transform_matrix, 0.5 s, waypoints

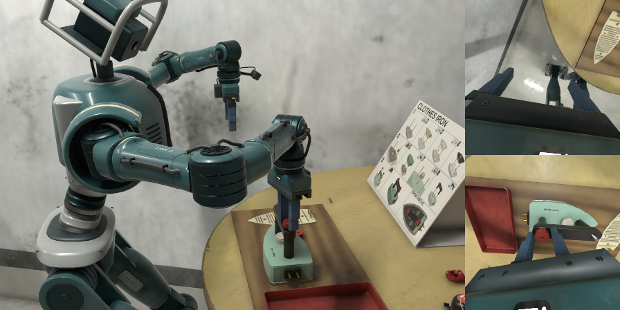R 414 -214 926, 0 0 -100, -30 95 0, 33. L 341 297 1009, 0 1 -100, 0 -100 -1, 110. Base. Camera 203 -1235 1467, 9 93 -35, 99 -10 -4
right matrix: -0.953 -0.302 -0.002 0.414 -0.302 0.953 0.000 -0.214 0.002 0.001 -1.000 0.926; gripper: 0.033
left matrix: 1.000 -0.001 -0.003 0.341 -0.001 -1.000 0.006 0.297 -0.003 -0.006 -1.000 1.009; gripper: 0.110
base: 0.000 0.000 0.000

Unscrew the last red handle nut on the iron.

right matrix: -0.649 0.761 -0.001 0.414 0.761 0.649 0.002 -0.214 0.002 0.001 -1.000 0.926
left matrix: 1.000 -0.001 -0.003 0.340 -0.001 -1.000 0.006 0.297 -0.003 -0.006 -1.000 1.008
